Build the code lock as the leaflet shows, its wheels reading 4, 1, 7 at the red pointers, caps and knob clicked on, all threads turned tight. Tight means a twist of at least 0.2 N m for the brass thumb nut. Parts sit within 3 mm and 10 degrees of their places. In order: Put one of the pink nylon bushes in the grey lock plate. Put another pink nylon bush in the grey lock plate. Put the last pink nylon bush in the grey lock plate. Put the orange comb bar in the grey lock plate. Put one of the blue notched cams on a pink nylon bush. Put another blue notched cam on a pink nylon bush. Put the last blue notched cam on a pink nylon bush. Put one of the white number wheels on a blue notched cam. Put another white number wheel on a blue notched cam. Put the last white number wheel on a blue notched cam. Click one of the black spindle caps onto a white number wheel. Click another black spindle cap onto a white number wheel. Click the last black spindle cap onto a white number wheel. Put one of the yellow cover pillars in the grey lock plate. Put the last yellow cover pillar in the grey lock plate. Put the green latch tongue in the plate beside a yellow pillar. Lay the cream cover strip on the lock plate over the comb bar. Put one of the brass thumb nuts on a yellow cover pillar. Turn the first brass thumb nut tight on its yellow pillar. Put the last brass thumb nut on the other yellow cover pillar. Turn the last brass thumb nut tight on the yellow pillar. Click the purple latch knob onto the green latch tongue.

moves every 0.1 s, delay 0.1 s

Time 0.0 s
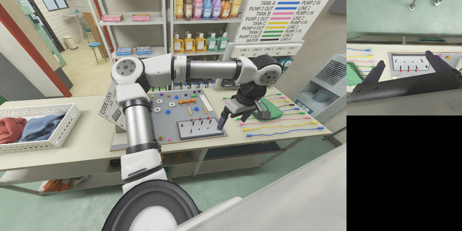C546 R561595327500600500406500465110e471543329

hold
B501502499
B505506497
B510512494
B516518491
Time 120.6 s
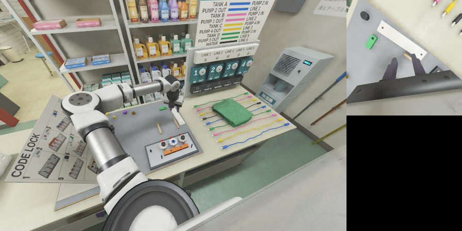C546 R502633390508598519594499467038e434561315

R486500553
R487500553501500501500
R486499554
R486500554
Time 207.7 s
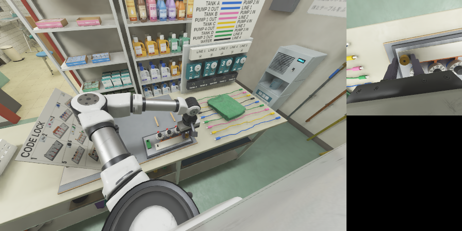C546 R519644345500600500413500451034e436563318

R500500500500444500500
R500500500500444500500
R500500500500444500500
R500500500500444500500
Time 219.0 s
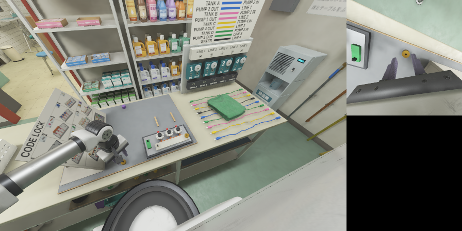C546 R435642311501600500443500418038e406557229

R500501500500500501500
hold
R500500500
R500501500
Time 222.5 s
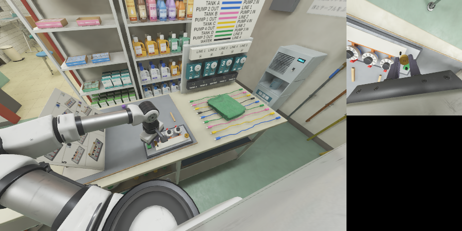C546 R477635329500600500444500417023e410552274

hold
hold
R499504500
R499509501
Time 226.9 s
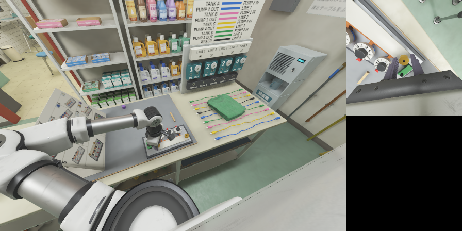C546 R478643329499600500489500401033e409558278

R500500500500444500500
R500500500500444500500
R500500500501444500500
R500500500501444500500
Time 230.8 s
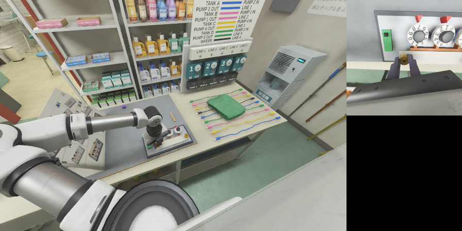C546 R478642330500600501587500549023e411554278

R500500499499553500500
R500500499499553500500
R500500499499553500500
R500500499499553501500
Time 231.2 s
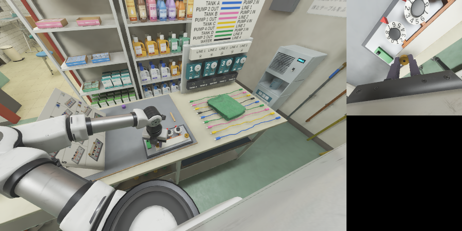C546 R478643330500600501596500473023e410555278

R500500499499553501500
R500500499499554500500
R500500499500554500500
R500500499500553500500
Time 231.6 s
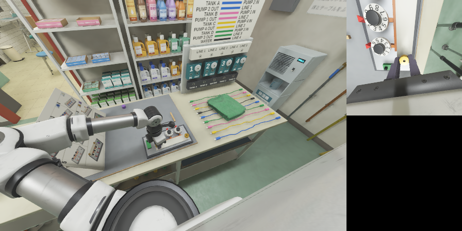C546 R478643330500600500550500413023e410556278

R500500499499553500500
R500500499499553500500
R500500499500553500500
R500500500500553500500
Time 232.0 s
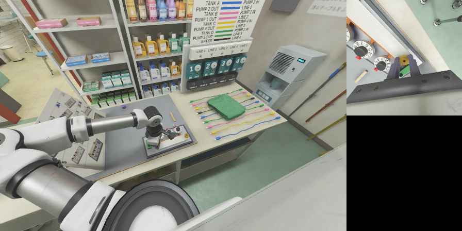C546 R478643330500600500474500403023e409557278

R500500500499554501500
R500499500500554501500
R500499500500553500500
R500499500499553500500
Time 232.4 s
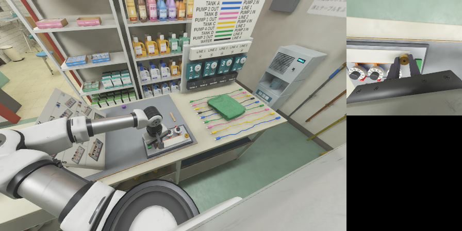C546 R478643329500600501414500450023e409558278

R500499500500553500500
R500499500500553500500
R500499500500552501500
R500499500500545500500
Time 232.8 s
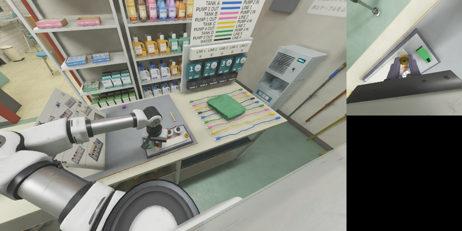C546 R478643329500600500403500524023e409559278

R500499500500534500511
R500499500500519501500
hold
R501499500500501500500
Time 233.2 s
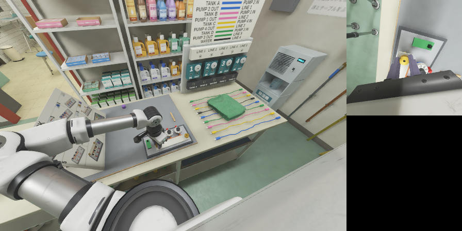C546 R478643329500600500427499568023e409559278

R500500500500499500500
R500501500500494500500
R500501500500487500500
R500501500500478500500
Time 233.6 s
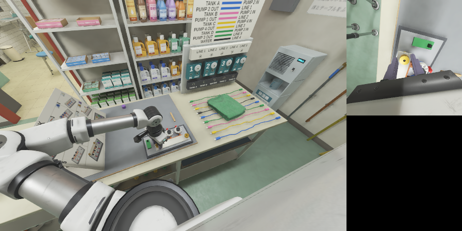C546 R478643330499600500425499566034e409559278

R500500500500470500500e499504500
R500500500500459500500
R500500500500450500500
R500500500500445500500
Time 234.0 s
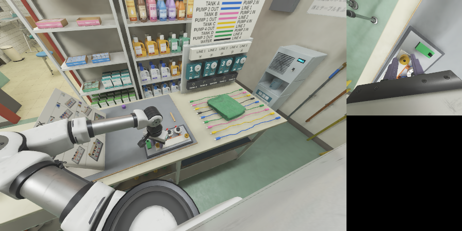C546 R478643330499600500404499529034e409560278

R500500500500444500500
R500500500500444500500
R500500500501444500500
R500500500501444500500
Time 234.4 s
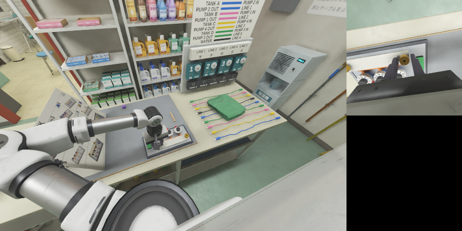C546 R478643330499600500413500450034e409559278

R500500499500444500500
R500500500500444500500
R500500500500444500500
R500500500500444500500
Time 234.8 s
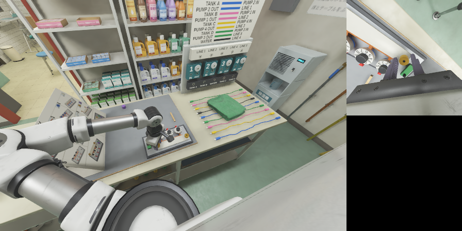C546 R478643329499600500477500403034e410558278

R500500500501444500500
R500500500501444500500
R500500500500444500500
R499500500500444500500
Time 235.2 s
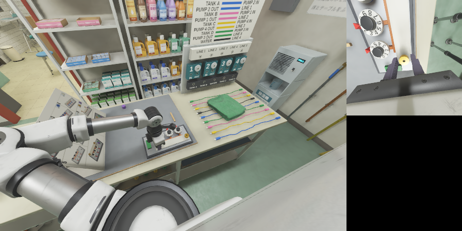C546 R479643329499600501555501417034e410556278

R500500500500444500500e500501500
R500500500500444500500
R500500500501444500500
R500500500501444500500
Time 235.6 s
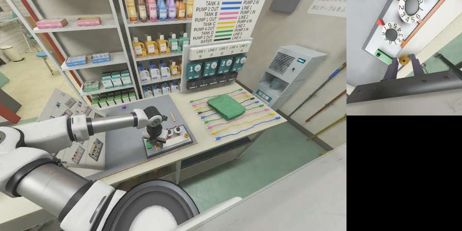C546 R478643330500600500599500484034e410556278

R500500499500444500500
R500500500500444500500
R500500500500444500500
R500500500500444500500
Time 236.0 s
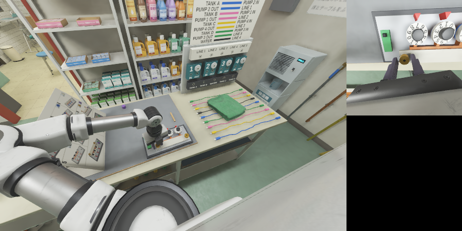C546 R478643329500600500579500561034e410554278

R500500500500445500500
R500500500500454500500
R500500500500465500500e500500500
R500500500500480500500
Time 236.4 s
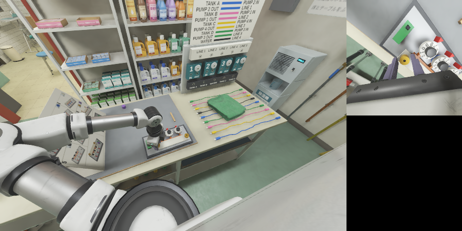C546 R478643329500600500515500599034e411553279

hold
R500500500500499500500
R500500500500500500481
hold
hold
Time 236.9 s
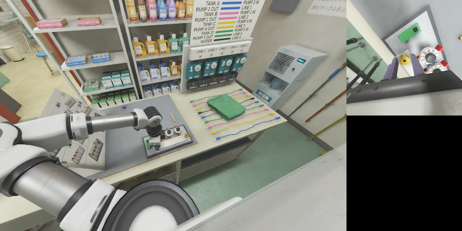C546 R478643329500600500497500600034e411553279

hold
hold
hold
hold
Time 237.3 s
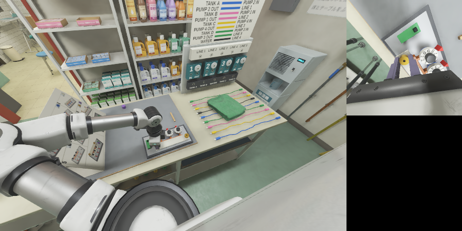C546 R478643330500600500497500600023e411553278

hold
R500500499500512500500
R500500499500526500500
R500500499500540500500
R500500499500549500500
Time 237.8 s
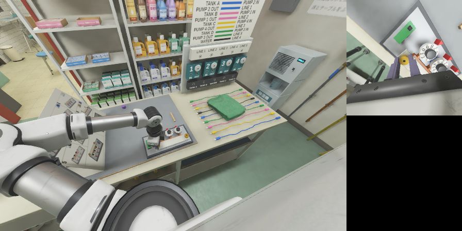C546 R478643330500600500521500598023e411553278

R500500499500553500500
R500500499500554500500
R500500499500554500500
R500500499500553500500
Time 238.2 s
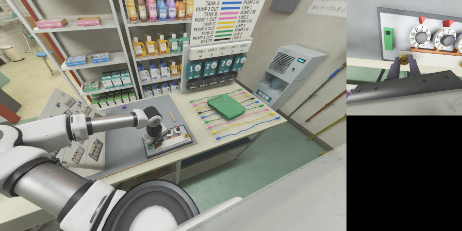C546 R478643330500600501583500556023e410554278

R500500499500553500500
R500500499500554500500
R500500499500554500500
R500499499500554501500e499505500
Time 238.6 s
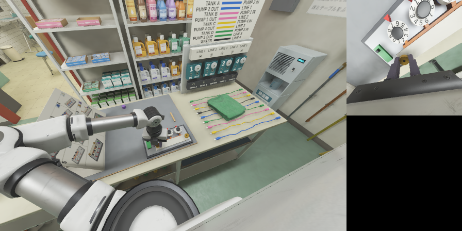C546 R478643330500600501598500482023e410555278

R500499499500554501500
R500499499499554500500
R500499499499554500500
R500499499500554500500
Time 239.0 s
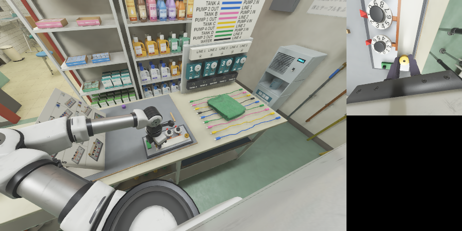C546 R478643330500600500558500418023e410557278

R500499499500553500500
R500499499499553501500
R500499499499553501500
R500499499500553500500
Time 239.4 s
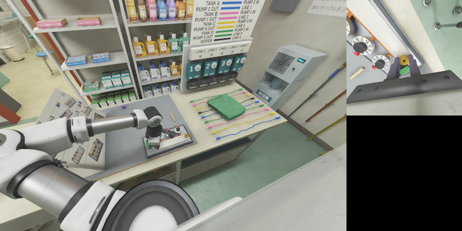C546 R478643329499600500484500401023e409558278

R500499500500553500500
R500499500499554500500
R500499500499553500500
R500499500500553500500
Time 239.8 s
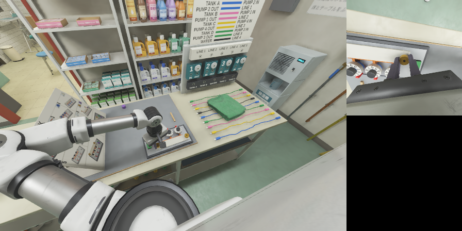C546 R478643330500600500419500441023e409558278

R500499500500553500500
R500499500500553500500
R500499500500553500500
R500499500500552500500
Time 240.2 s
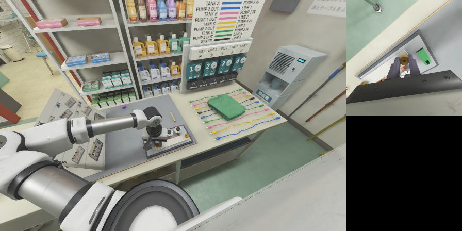C546 R478643330500600501401500514023e409559278

R500499500500544501500
R500499500500534501511
R500499500500519500500
hold
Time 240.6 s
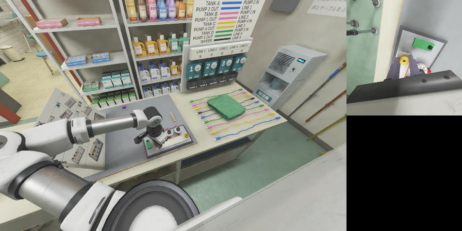C546 R478643330500600501425500567023e409559278

hold
hold
hold
hold
R500501500500494500500
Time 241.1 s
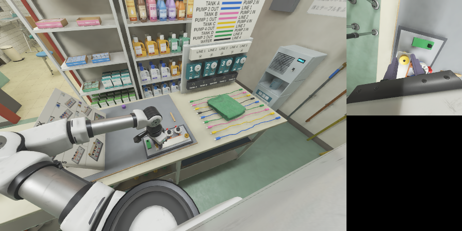C546 R478643330500600501427499568034e409559278

R500501500500487500500
R500500500500479500500
R500500500500470500500
R500500500500459500500e500503501
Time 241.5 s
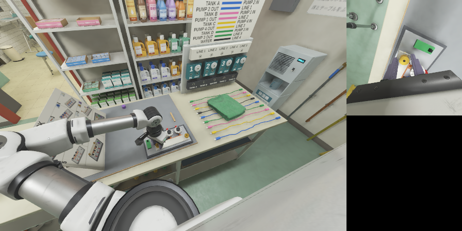C546 R478643330500600501413500549034e409559278

R500500500500450500500
R500500500500445500500
R500500499500444500500
R500500500500444500500
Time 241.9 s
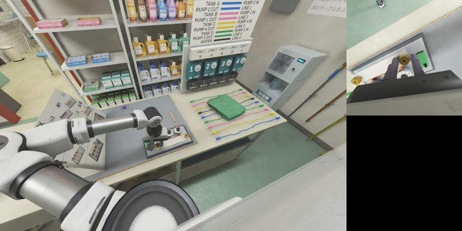C546 R478643330499600500402500478034e409560278

R500500500500444500500
R500500500500444500500
R500500500500444500500
R500500500500444500500
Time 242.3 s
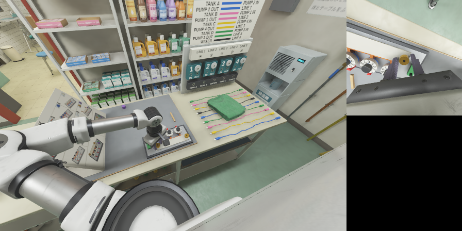C546 R478643329499600500449500414034e409559278

R500500500501444500500
R500500500501444500500
R500500500500444500500
R500500500500444500500
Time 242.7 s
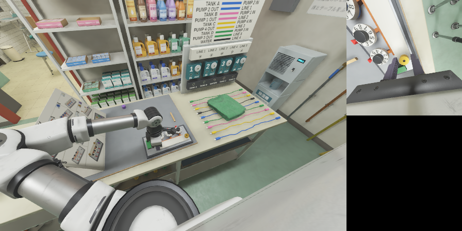C546 R478643330499600500528501404034e409558278

R500500500500444500500
R500500500501444500500e500501499
R500500500501444500500
R500500500500444500500
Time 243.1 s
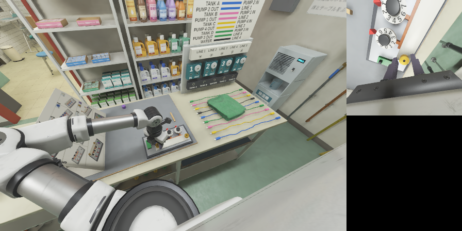C546 R478643330499600501589501455034e410557278

R500500500500444500500
R500500500500444500500
R500500500500444500500
R500500500500444500500
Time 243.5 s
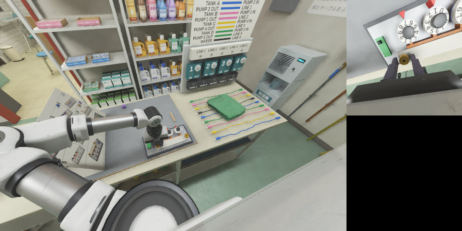C546 R478643330500600500594500535034e410556278

R500500500500444500500
R500500500500444500500e500499500
R500500500501445500500
R500500500500453500500
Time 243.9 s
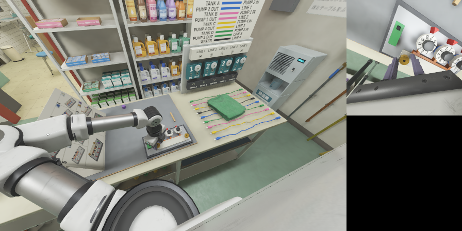C546 R478643330500600500539500592034e410555278

R500500500500465500500
R500500500500480500500
hold
hold
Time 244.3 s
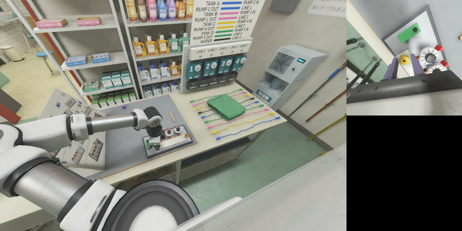C546 R478643330500600500496500600034e410554278

R500500500500500500481
hold
hold
hold
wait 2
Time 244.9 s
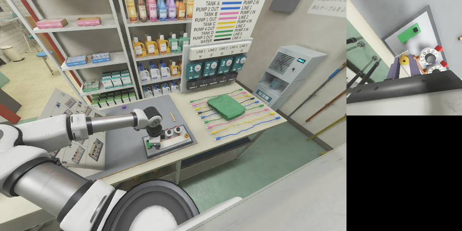C546 R478643330500600500496500600024e410554278

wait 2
R500500499500513500500
R500500499500527500500
R500500499500540500500
R500500499500548501500
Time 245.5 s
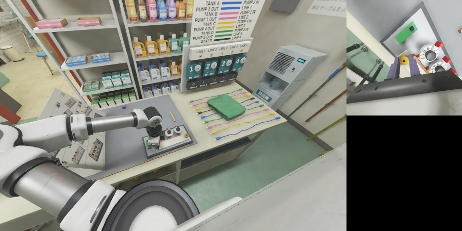C546 R478643330500600501514499599023e410554278

R500500499500553501500
R500500499499554500500
R500500499499554500500
R500500499499553500500
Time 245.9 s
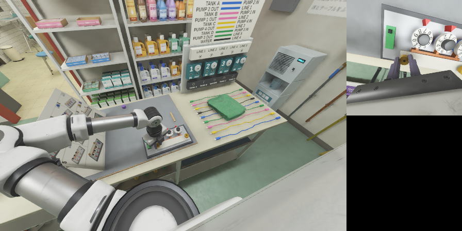C546 R478643330500600501577500564023e410555278

R500500499499553500500e499505500
R500500499500554500500
R500500499500554500500
R500500499499553501500
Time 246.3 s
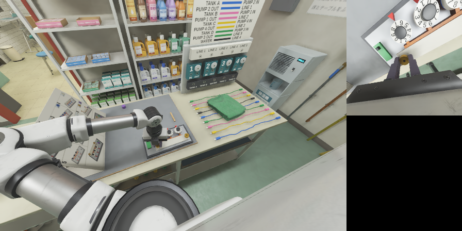C546 R478643330500600501600500492023e410556278

R500500499499553501500
R500500499500553500500
R500499499500553500500
R500499499500554500500
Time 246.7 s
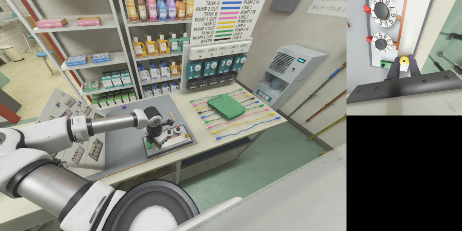C546 R478643330500600501565501424023e410557278

R500499499499554500500
R500499499499553500500
R500499499500553500500
R500499499500553500500
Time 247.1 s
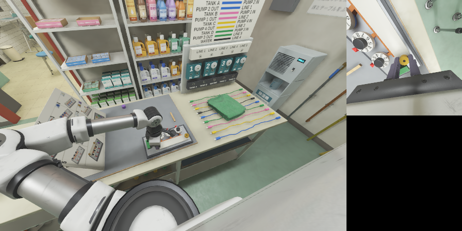C546 R478643330500600501493501400023e409558278

R500499500499553500500
R500499500499553501500
R500499500500553501500
R500499500500553500500
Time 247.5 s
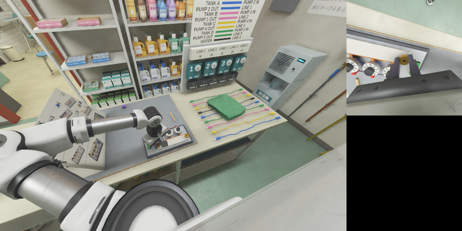C546 R478643330500600500425500434023e409558278

R500499500500554500500
R500499500500554500500
R500499500500553500500
R500499500500551500500
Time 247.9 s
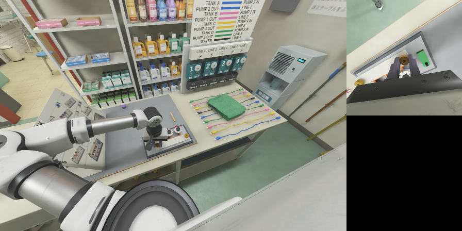C546 R478643329500600500400500506023e409559278

R500499500500544500500
R500499500500534500511
R500499500500519500500
R500499500500507501500
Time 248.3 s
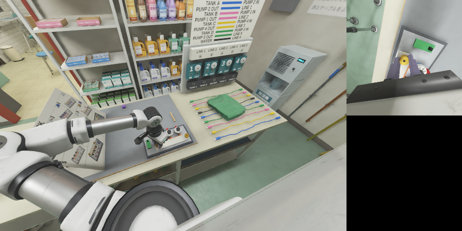C546 R478643329500600501423500564023e409559278

hold
R500499500500500500500
hold
R500500500500499500500
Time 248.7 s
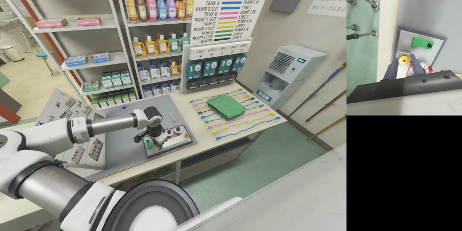C546 R478643330499600501427499569034e409559278

R500501500500494500500
R500501500500487500500
R500501500500478500500e499503500
R500500500500470500500
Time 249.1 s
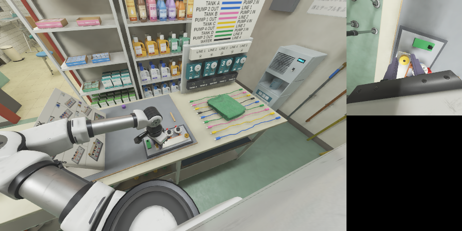C546 R478643330500600501421499562034e409559278

R500500500500459500500
R500500500500450500500
R500500499500445500500
R500500500500444500500
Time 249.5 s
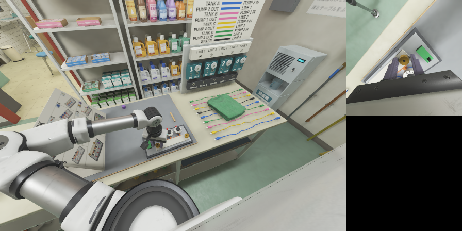C546 R478643330499600500400499509034e409559278

R500500500500444500500
R500500500500444500500
R500500500500444500500
R500500500501444500500e499502499
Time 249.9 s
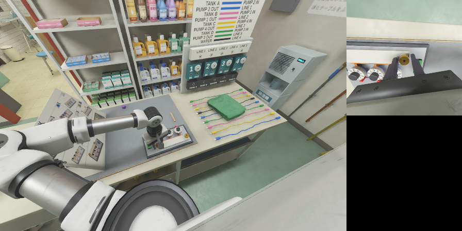C546 R478643329499600500425500434034e409558278

R500500500501444500500
R500500500500444500500
R500500500500444500500
R500500500500444500500
